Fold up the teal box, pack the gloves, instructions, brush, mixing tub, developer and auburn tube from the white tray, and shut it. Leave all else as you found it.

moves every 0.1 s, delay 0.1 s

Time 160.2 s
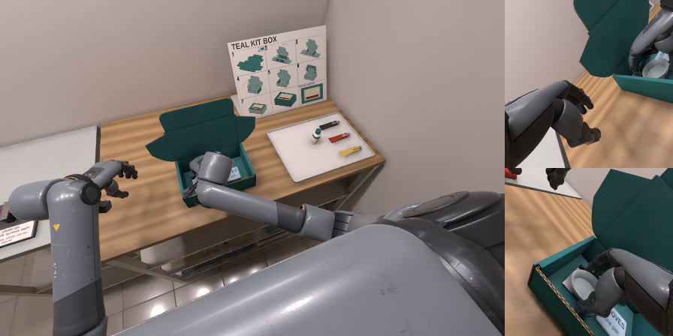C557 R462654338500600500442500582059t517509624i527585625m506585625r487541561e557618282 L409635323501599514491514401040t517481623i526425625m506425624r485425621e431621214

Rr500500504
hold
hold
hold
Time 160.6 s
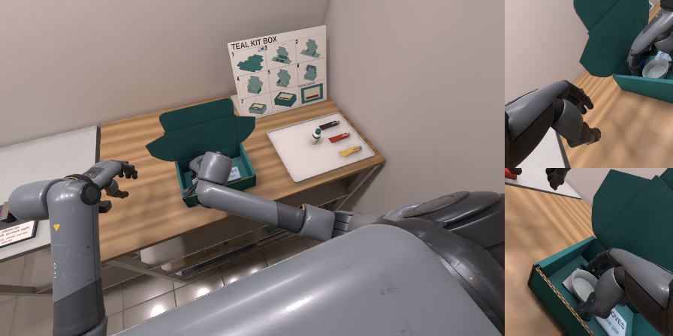C557 R462654338500600500442500582071t516503623i528590624m506591625r487540566e557618282 L409635323501599514491514401040t517481623i526425625m506425624r485425621e431621214

R501491500
R502481501
R503472501
R506467502500501501500e502497508
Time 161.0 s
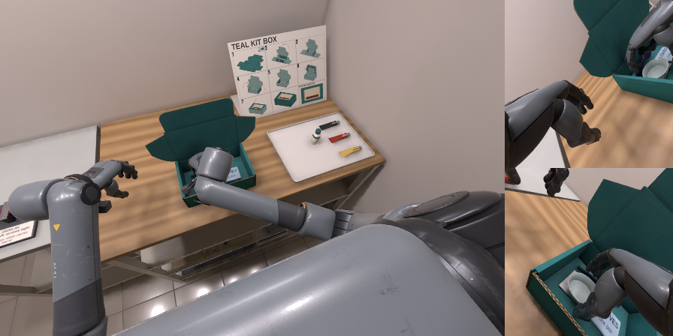C557 R462649339500600500442500582071t516503623i528590624m506591625r487541567e557618282 L409635323501599514491514401040t517481623i526425625m506425624r485425621e431621214

R511470504500502502500
R518476506500503504500t500501500i500499500m500499500
R527485508499505506500
R535492509498508508500t500502500i500498500m500498500
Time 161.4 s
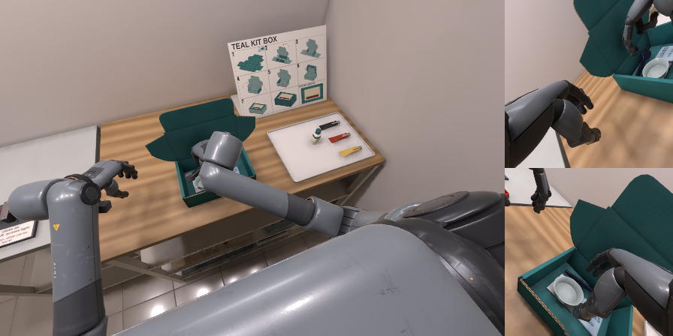C557 R468637341495600500446497584070t516503623i528590624m506590625r487541567e560617284 L409635323501599514491514401040t517481623i526425625m506425624r485425621e431621214

R542496512499510511500t500504500i500497500
R549498514499511512500t500503500m500498500
R552499514498511513500t500504500i500497500
R552499514499511513500t500505500i500497500m500497499r500500497
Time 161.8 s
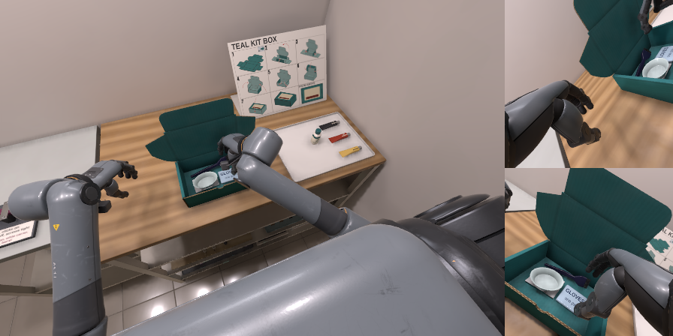C557 R487635346478598500460491591065t517506623i527587624m506588625r487541567e573617273 L409635323501599514491514401040t517481623i526425625m506425624r485425621e431621214

R552500514499511512500t500501500i500499500m500499500r500499500
R552500515498512513500t500501500i500499500m500498500r500500501
R551500516498512513500t500499500m500498500
R551501516499512513500t500501500i500498500m500497500
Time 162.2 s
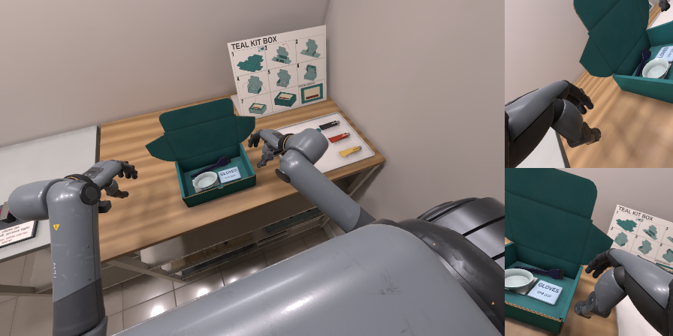C557 R509634352459591503478487597060t517509623i527585624m506586624r487540566e586614258 L409635323501599514491514401040t517481623i526425625m506425624r485425621e431621214

R551502516499512512500t500503500i500498500m500499500
R551503517499512512500t500505500i500497500m500499500r500500497
R551503518499511513500t500501500i500499500r500499500
R551503518499511513500t500504500i500497500m500497500r500500499
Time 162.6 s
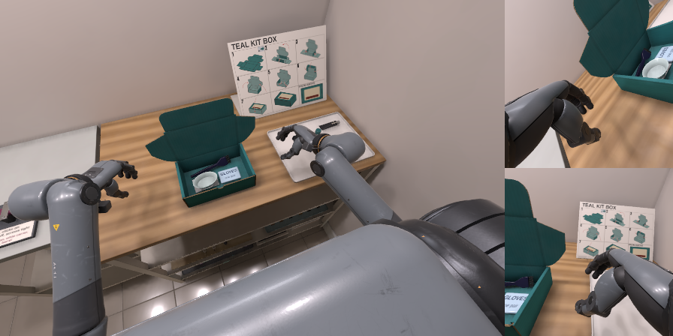C557 R531635359444582511498486599055t517512624i527583624m506584624r487541565e592610248 L409635323501599514491514401040t517481623i526425625m506425624r485425621e431621214

R550503518498512513500t500501500i500498500m500498500r500500501
R550504518498512513500t500502500m500499500
R550504518499512512500t500505500i500497500m500498500r500500498
R549504518499512512500t500499500i500500501m500499500r500500501
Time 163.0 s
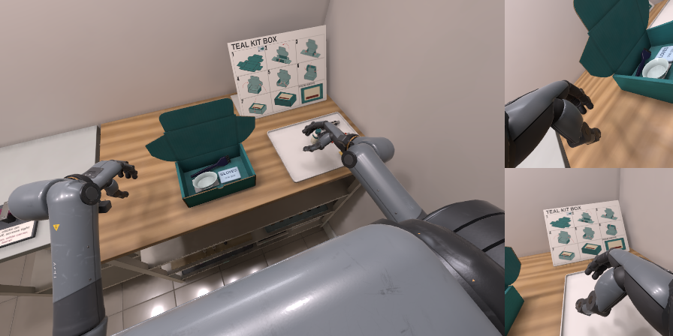C557 R553635367431569520517490598051t517514624i527581624m506582624r487540566e598605245 L409635323501599514491514401040t517481623i526425625m506425624r485425621e430621214

R549504518498512513500t500503500i500498500m500498500r500501500
R548504518499511513500t500499500i500498500m500498500r500500502
R542507515499510511500t500502500i500499500m500499500
R534511512499508508500t500505500i500498500m500498500r500500498
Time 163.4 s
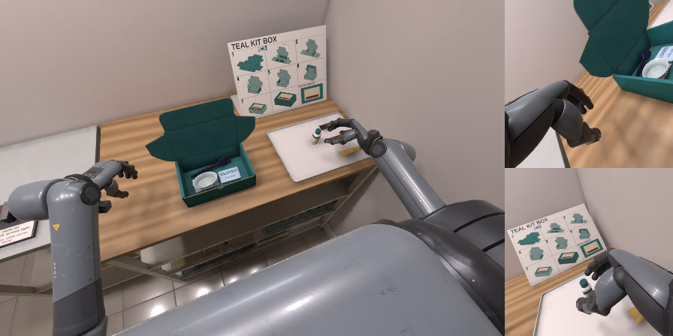C557 R574636375423555531535496593047t517516624i526578625m506580624r487541566e602602247 L409635323501599514491514401040t517481623i526425625m506425624r485425621e430621214

R521516508499505505500t500501500i500499500m500499500r500499500
R510519504499503503500t500499500m500498500r500500501
R503520501r500500501
R500518500t500498500
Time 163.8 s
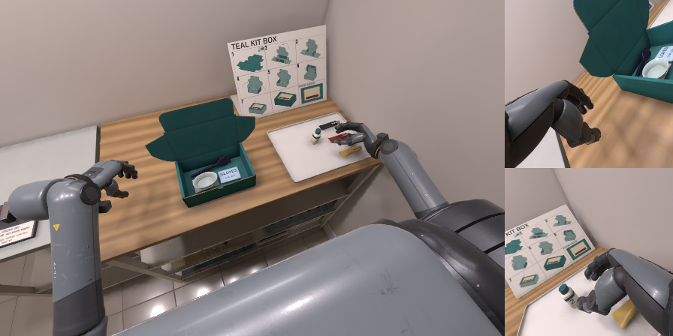C557 R582643378421550536542500591044t517517624i526578625m506579624r487540567e601603251 L409635323501599514491514401040t517481623i526425625m506425624r485425621e430621214

R499511500
hold
hold
hold
R492501503
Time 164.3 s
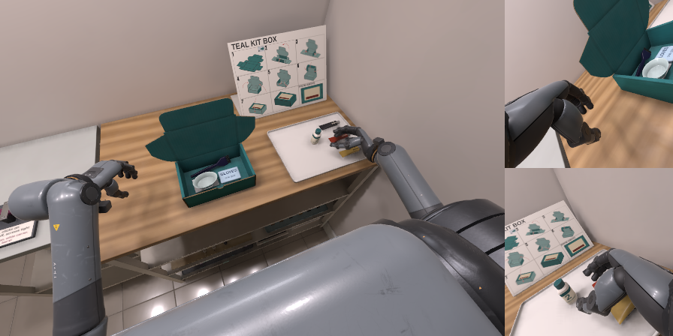C557 R582647379421550536542500591045t517516624i526578625m506578624r487540566e599605252 L409635323501599514491514401040t517481623i526425625m506425624r485425621e430621214

R484503506
R480505508
R479505509
R480505508
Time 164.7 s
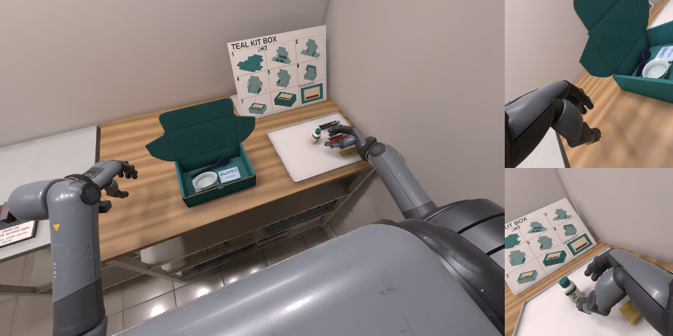C557 R576649381421550536542500591045t517516624i526578625m506578624r487540566e598606254 L409635323501599514491514401040t517481623i526425625m506425624r485425621e430621214

R481505508
R484505507
R486504506
R492503503
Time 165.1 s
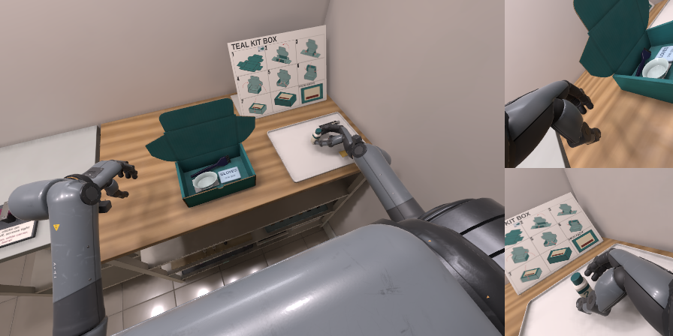C557 R568651384421550536542500591045t517516624i526578625m506578624r487540566e594609257 L409635323501599514491514401040t517481623i526425625m506425624r485425621e430621214

hold
R500500500
Rt500503500i500497500m500497500
Rt500505500i500495500m500495500
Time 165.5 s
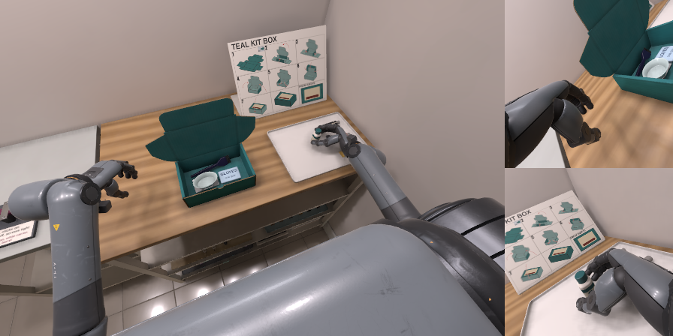C557 R566652385421550536542500591045t517516624i526578625m506578624r487540566e592610258 L409635323501599514491514401040t517481623i526425625m506425624r485425621e431621214

Ri500495500m500495500
Rt500504500i500495500m500495500
Rt500504500i500495500m500495500
Rt500504500i500495500m500495500
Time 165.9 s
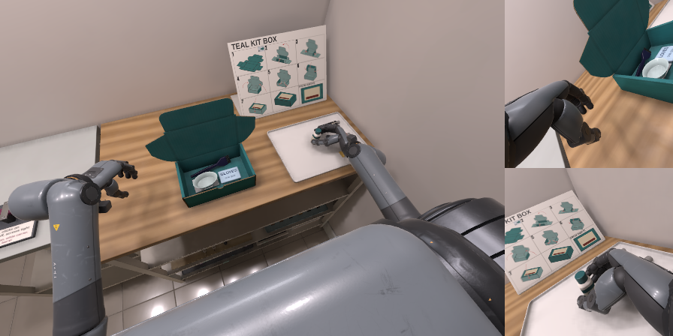C557 R566652385421550536542500591035t517521624i526572625m506572624r487540566e592610258 L409635323501599514491514401040t517481623i526425625m506425624r485425621e431621214

Rt500504500i500495500m500495500
Rt500504500i500495500m500495500
Rt500499500i500495500m500501500
Rt500499500i499494500m500501500
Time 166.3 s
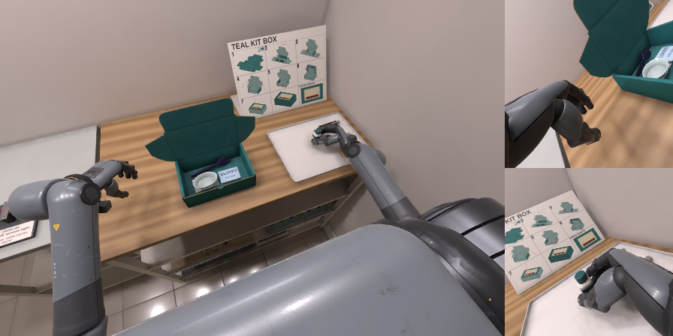C557 R566652385421550536542500591026t517524624i525566625m506568625r487540566e592610258 L409635323501599514491514401040t517481623i526425625m506425624r485425621e430621214

Rt500505499i500499499m500497499
Rt501511498i500499499m500495499r500500498
R500499500t501509498i500501499m500496499r500500497
R500496500t500506499i500499500r500500497
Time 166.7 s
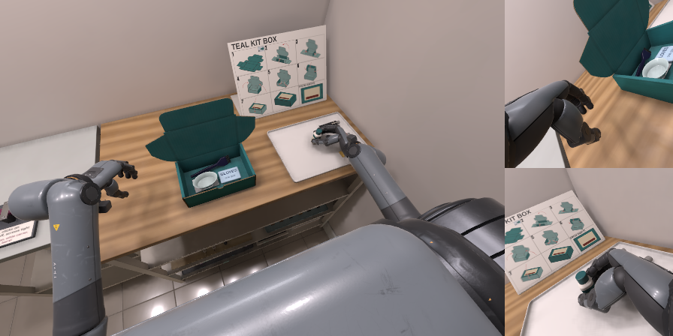C557 R566652385421550536542500591024t517525624i525564624m506567625r487540566e592610258 L409635323501599514491514401040t517481623i526425625m506425624r485425621e431621214

R500492500i500498499r500500497
R500487500r500500497
R500484500r500500497
R500480500
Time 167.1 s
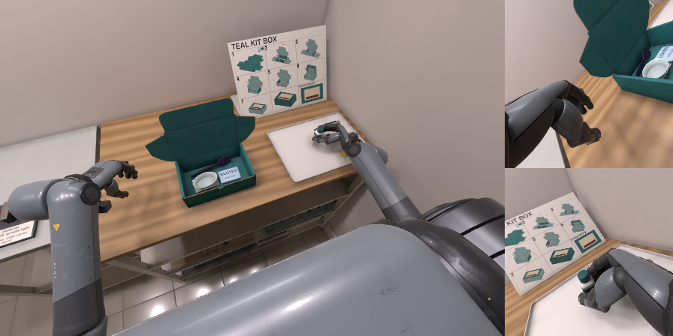C557 R566648385421550536542500591023t517526623i525564624m506568625r487540562e592610257 L409635323501599514491514401040t517481623i526425625m506425624r485425621e430621214

R500480500
R500488500i500499500m500495498r500501499
R500496500501500500500
hold
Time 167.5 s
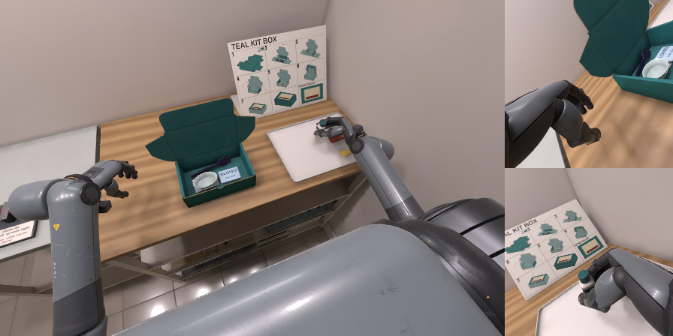C557 R566641385421550536542500591023t517526623i525564624m506567625r487541560e593610256 L409635323501599514491514401040t517481623i526425625m506425624r485425621e431621214

hold
R499490499500497494500
R497481499499495488500
R492480497499494484500
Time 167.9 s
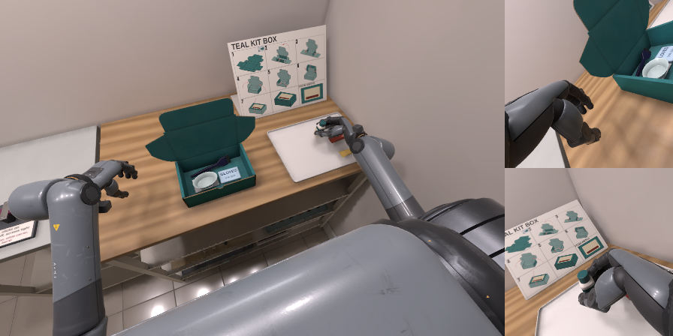C557 R566640385423553535541498591023t517525623i525564624m506567625r487541559e593609256 L409635323501599514491514401040t517481623i526425625m506425624r485425621e430621214

R487484494500493483500t500506499
R484488492500493483500
R482492490500493484500i500498500r500501499
R480495488499493484500t500507499
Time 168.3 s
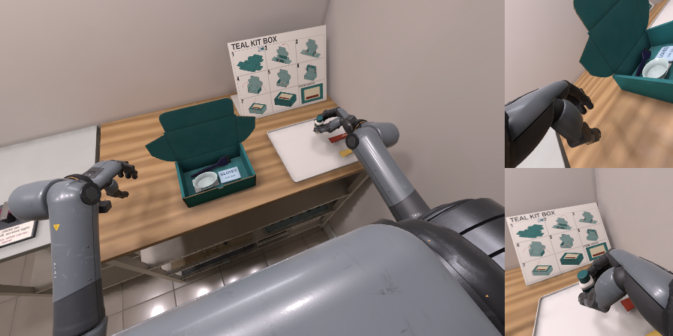C557 R562633383435571528530491595023t517526623i525564624m506567625r487541559e595608257 L409635323501599514491514401040t517481623i526425625m506425624r485425621e431621214

R479496488499493483500m500495499r500501498
R477496488500493483500t500508498
R476497487500493483500
R477498486499493483500m500494498r500500499
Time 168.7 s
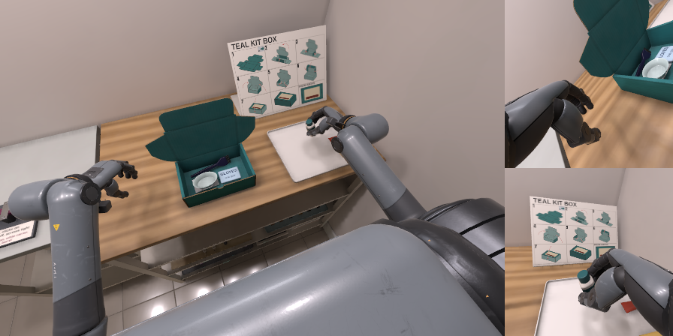C557 R553632377453586521517485597023t517526624i525563624m506567625r486543558e596608257 L409635323501599514491514401040t517481623i526425625m506425624r485425621e430621214

R477499486499493483500
R477499487499492483500
R477498487499492483500
R477499486500493483500
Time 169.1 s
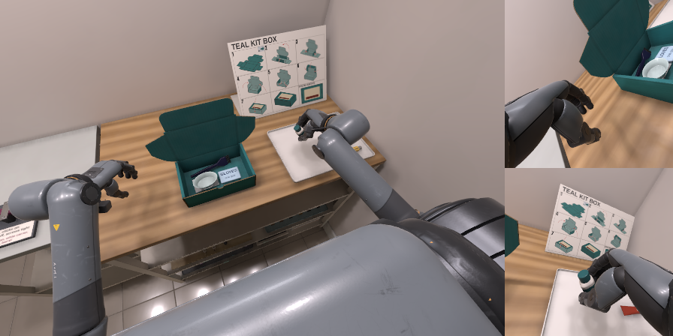C557 R544632371475596516503484599023t517526623i525564624m506567625r486543557e596607261 L409635323501599514491514401040t517481623i526425625m506425624r485425621e430621214

R476499486500493483500
R476499486499493483500
R476499486499493483500e497497523
R476500486499493483500
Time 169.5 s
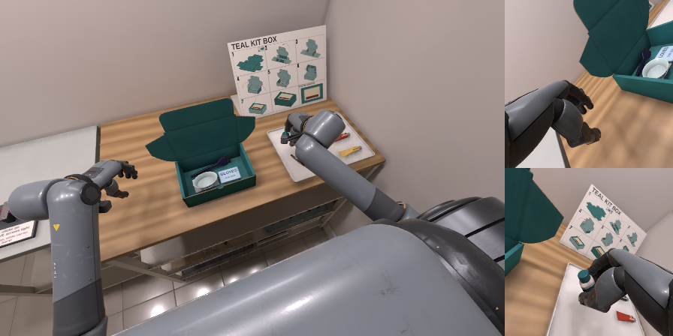C557 R534631365499599514488486598023t517526623i525564624m506567625r486543557e595607268 L409635323501599514491514401040t517481623i526425625m506425624r485425621e431621214

R476500486499493483500
R472500485499493483500
R468500484499493483500
R462500483499493484500
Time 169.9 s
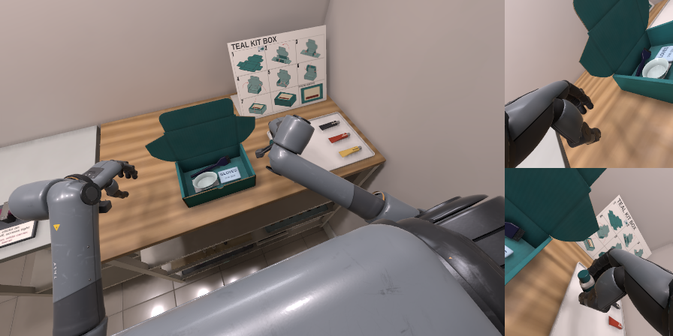C557 R524631359524596514475492597023t517526623i525564624m506567625r486543557e590607279 L409635323501599514491514401040t517481623i526425625m506425624r485425621e430621214

R456500482500493485500
R451501482500495490500
R449501484499498495500e455507520
R449501486e455505517
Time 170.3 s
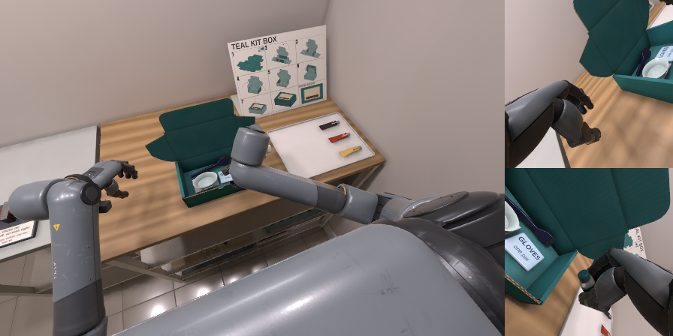C557 R506632352543589517466499594023t517526623i525564624m506567625r486543557e575610290 L409635323501599514491514401040t517481623i526425625m506425624r485425621e431621214

R452503488
R461509490
R472515493
R483523496t500505499
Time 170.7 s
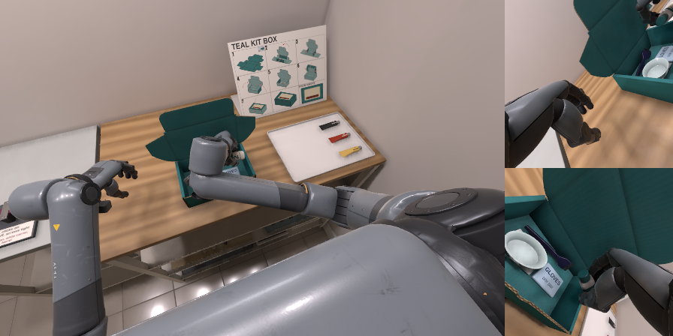C557 R486633347544588516466500594022t517526623i525564624m506567625r486543557e557612295 L409635323501599514491514401040t517481623i526425625m506425624r485425621e431621214

R491529498i500499500
R497532499r500500501
R500531499m500495498
R501526499t499504499
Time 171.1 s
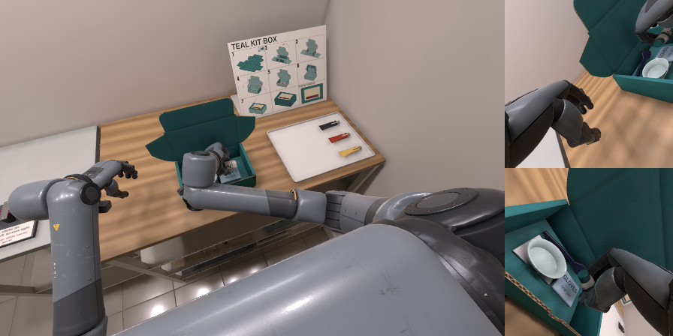C557 R481645346544588516466500594023t517526623i525564625m506567625r486543557e554614293 L409635323501599514491514401040t517481623i526425625m506425624r485425621e431621214

R500519500501500500500t500503500m500496499
R500510500t500501500i500499500m500499500e502499502
R500503500t501500500i500501500m500501500
Rt500499500i500502500m500502500
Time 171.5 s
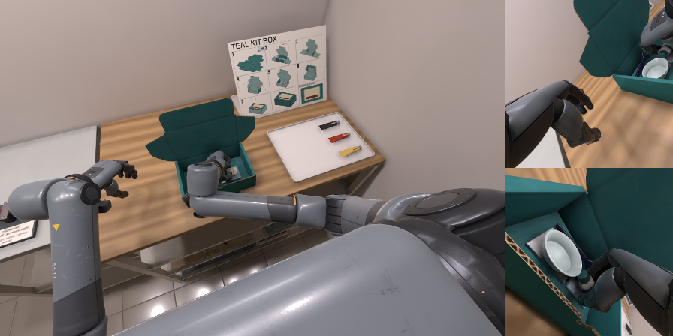C557 R481654346544588516466500594024t517525624i525563625m506567625r486543558e554614292 L409635323501599514491514401040t517481623i526425625m506425624r485425621e431621214

R500501500t500499500i500503500m500502500
Rt500498500i500504500m500503500
Rt500495500i501510501m500505500r500499501
Rt500495500i501512501r500499504
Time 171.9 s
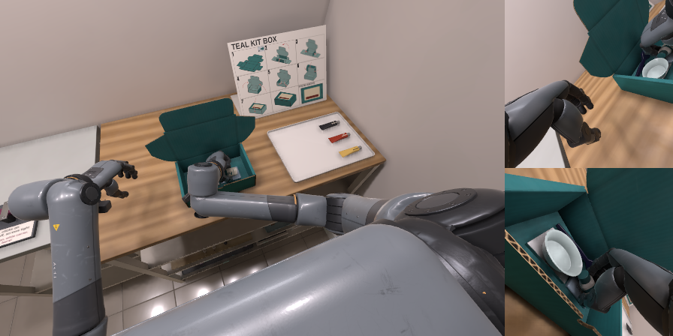C557 R481654346544588516466500594027t517523624i525565624m506570625r486543558e555614292 L409635323501599514491514401040t517481623i526425625m506425624r485425621e430621214

Ri501512500r500499505
Rt500499500i501509500r500499506
Rr500499505
Rt500501500i500502500
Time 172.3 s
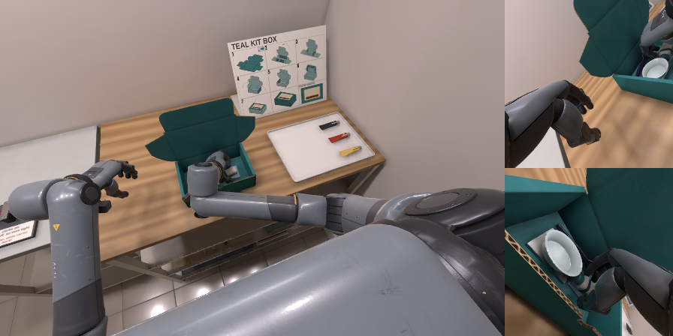C557 R481654346544588516466499594040t517519624i526577625m506574625r487541563e555614292 L409635323501599514491514401040t517481623i526425625m506425624r485425621e431621214

Ri500501500
Ri500499500r500500501
hold
R500499500i500498500
R500491500i500498500
R499481500i500497500
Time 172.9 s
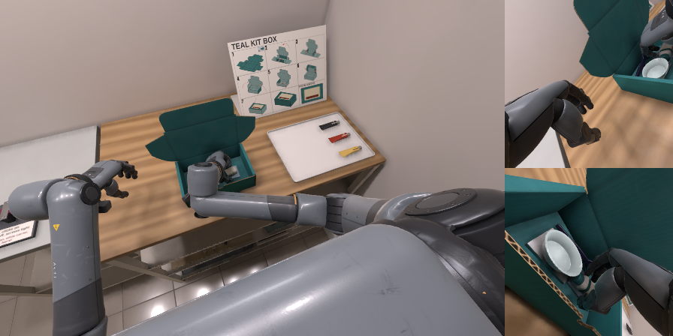C557 R481654346544588516466500594039t517520624i526577624m506574625r487540566e555614292 L409635323501599514491514401040t517481623i526425625m506425624r485425621e431621214

R499472500
R500467499
R507470501499500501500
R515477504499500502500
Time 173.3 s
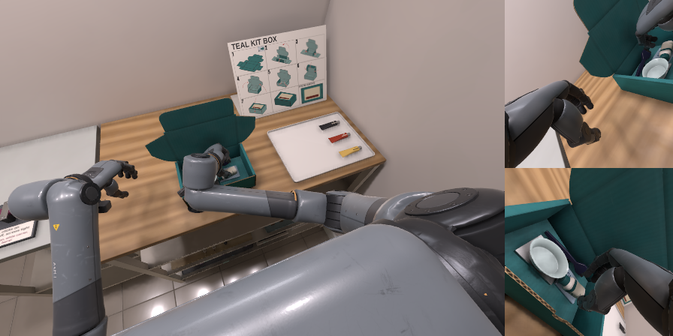C557 R480643345544588516466500594038t517520624i526575624m506574625r487540566e554613293 L409635323501599514491514401040t517481623i526425625m506425624r485425621e431621214

R525485506499500502500
R533492508499500503500
R542495511498500505500e541495492
R548497513498500505500e547492489
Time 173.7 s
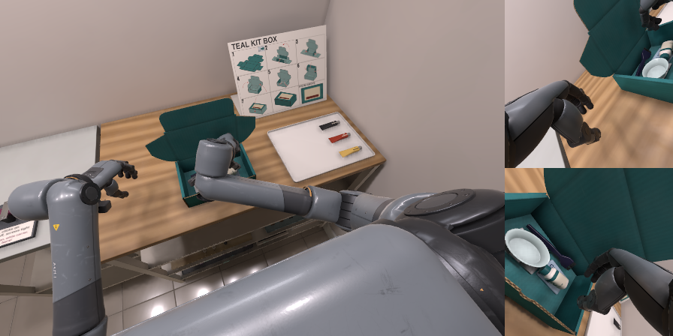C557 R490635348540590515465500594038t517520624i526574624m506574625r487540566e563613292 L409635323501599514491514401040t517481623i526425625m506425624r485425621e431621214

R551498514498500505500
R552499515498501505500
R551499517498501506500
R551499519498500506500
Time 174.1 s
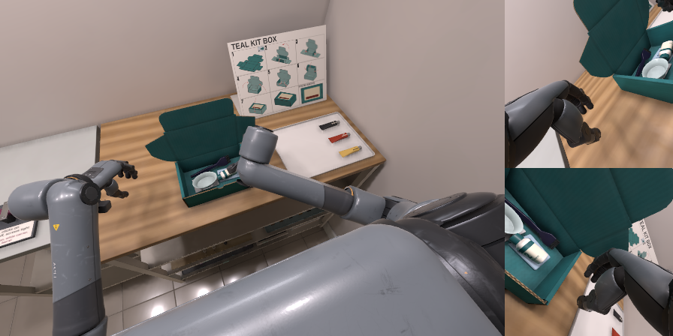C557 R512634353533594512466500594038t517520624i526574624m506574625r487540566e583609285 L409635323501599514491514401040t517481623i526425625m506425624r485425621e430621214

R550500521498500505500
R549501523498500505500t500499500m500501500
R548502524498501505500
R549501524498501506500
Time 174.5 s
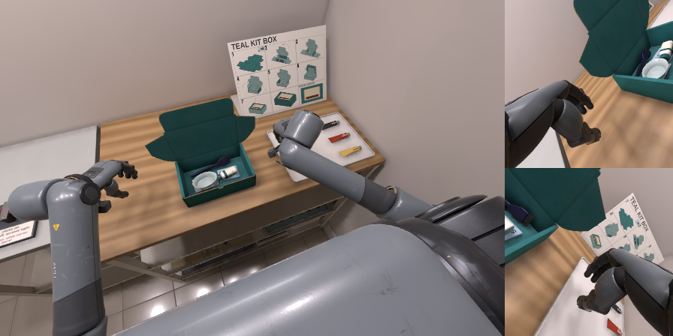C557 R534634362524597509465500594038t517520624i526574624m506574625r487540566e598602277 L409635323501599514491514401040t517481623i526425625m506425624r485425621e430621214

R549501524498500506500
R548501523498500505500
R549502523498500505500
R549502524498501505500
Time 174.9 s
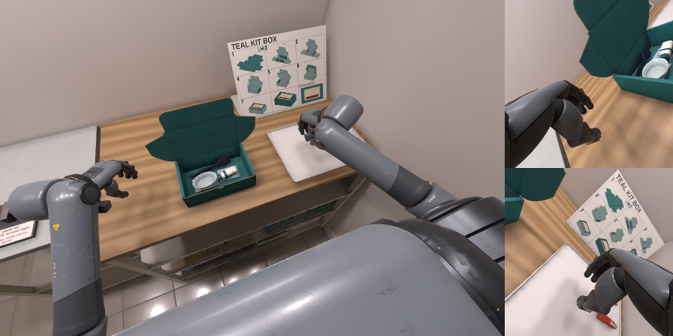C557 R555635372516599506465500594039t517519624i526574624m506575625r487540566e605595273 L409635323501599514491514401040t517481623i526425625m506425624r485425621e430621214

R549501524498501505500
R548501523499500506500
R548503523499500506500
R546505522498500505500
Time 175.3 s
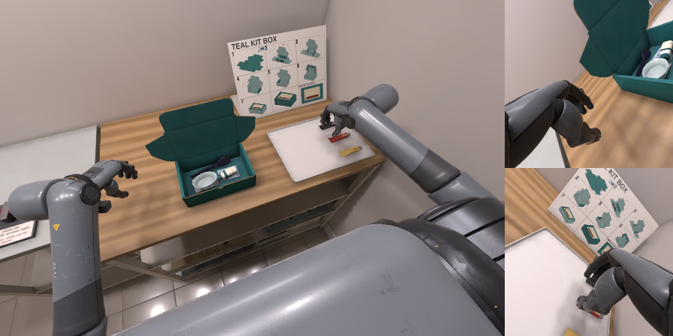C557 R576635382507600503465500594039t517519624i526574624m506575625r487540566e610589274 L409635323501599514491514401040t517481623i526425625m506425624r485425621e431621214

R536511518498500503500
R525517513499501502500
R513523506
R504526502500500500500
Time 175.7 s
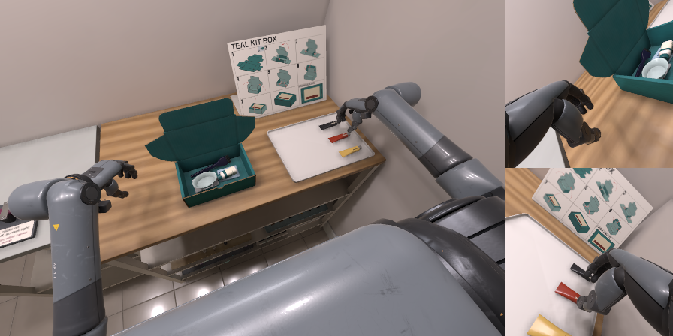C557 R592640390500600500465500594039t517519624i526574624m506575625r487540566e609587279 L409635323501599514491514401040t517481623i526425625m506425624r485425621e430621214

R500524500
R499519500
R500511499
hold
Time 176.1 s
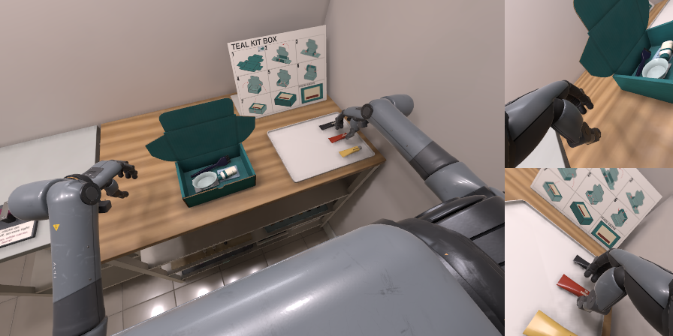C557 R593650391500600500465500594039t517519624i526574624m506575625r487540566e606591281 L409635323501599514491514401040t517481623i526425625m506425624r485425621e430621214

hold
hold
R499500500
R500502500
R500504501501499501500
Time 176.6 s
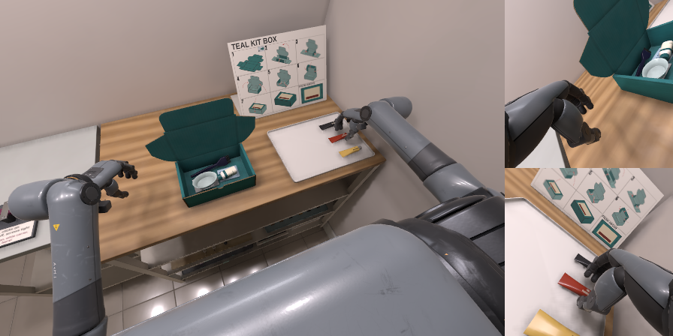C557 R593651391500600500466500594039t517519624i526574624m506575625r487540566e606591281 L409635323501599514491514401040t517481623i526425625m506425624r485425621e430621214

R501505501
R501505500501499500500
R500505500501498500500
R500505501
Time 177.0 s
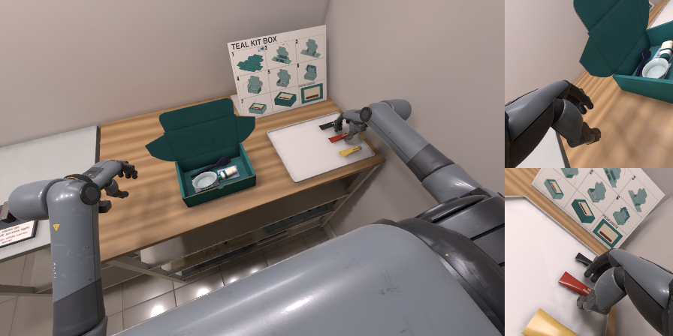C557 R593653391500600501464499593039t517519624i526574624m506575625r487540566e606592281 L409635323501599514491514401040t517481623i526425625m506425624r485425621e430621214

R501505501
R501505500500499500500
R500504500
R500503500
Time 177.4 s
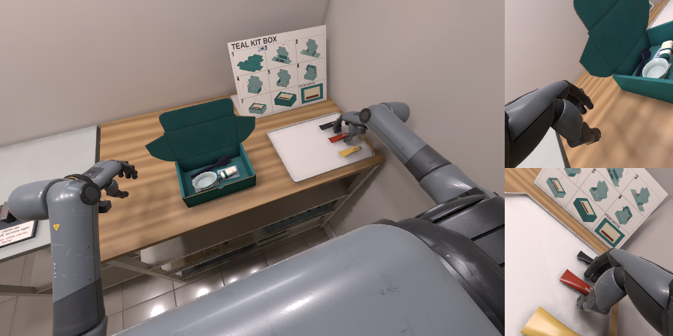C557 R594655391499600502462498593039t517519624i526574624m506575625r487540566e605592281 L409635323501599514491514401040t517481623i526425625m506425624r485425621e431621214

R500503500
R500500500
hold
hold
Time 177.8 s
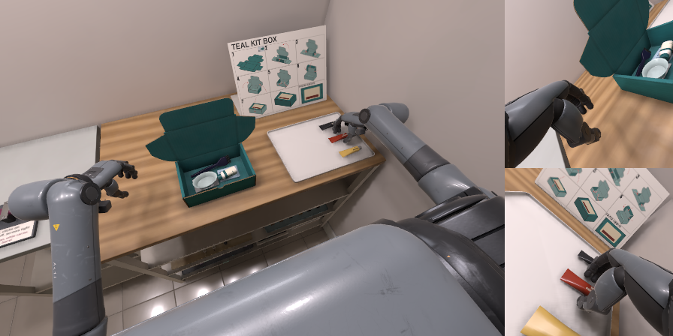C557 R594656391499600501462498593039t517519624i526574624m506575625r487540566e605592282 L409635323501599514491514401040t517481623i526425625m506425624r485425621e431621214

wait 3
R500501500
Rt500503500i500498500m500496500
Rt500505500i500496500m500494500
R500502500i500496500
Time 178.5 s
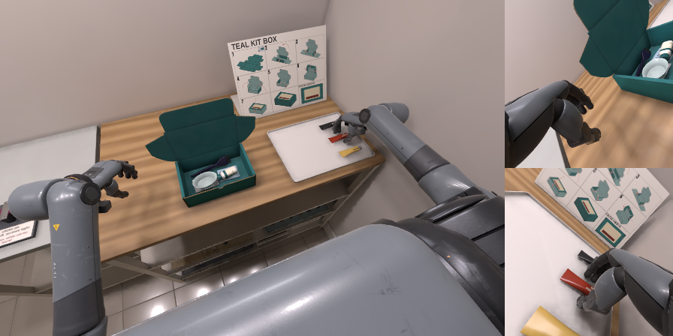C557 R594656391499600501462498593037t517519624i526573624m506573625r487540566e605592282 L409635323501599514491514401040t517481623i526425625m506425624r485425621e431621214

Rt500505500i500496500m500494500
Rt500505500i500496500m500494500
Rt500505500i500496500m500494500
Rt500506499i500496500m500494499
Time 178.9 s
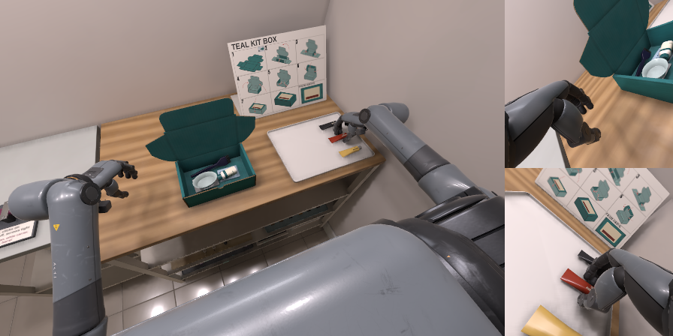C557 R594656391499600501462499593027t517523624i525568624m506565625r487540566e605592282 L409635323501599514491514401040t517481623i526425625m506425624r485425621e431621214

Rt500506499i500496500m500494499
Rt500506500i500496500m500494500
Rt499500500i500496500m500500499
Rt500502500i500499500m500499499
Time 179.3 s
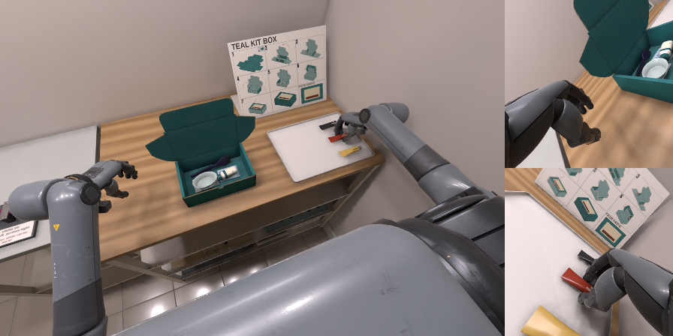C557 R594656392499600501462499593021t517525624i525564625m506561625r487540566e605592282 L409635323501599514491514401040t517481623i526425625m506425624r485425621e431621214

R500502500t500507498i500499499m500497498r500500498
Rr500500497
R500498500i500498499m500496499
R500493500r500500497
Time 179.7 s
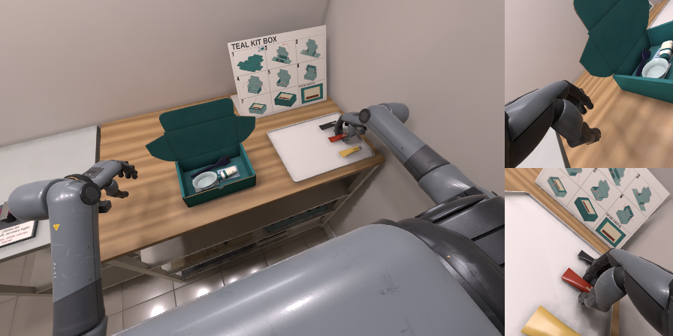C557 R594656391499600501462499593020t517526624i525564624m506561625r487540564e605592282 L409635323501599514491514401040t517481623i526425625m506425624r485425621e431621214

R501487500t501506499r500500497
R500484500
R500480500
R500478500r500501498
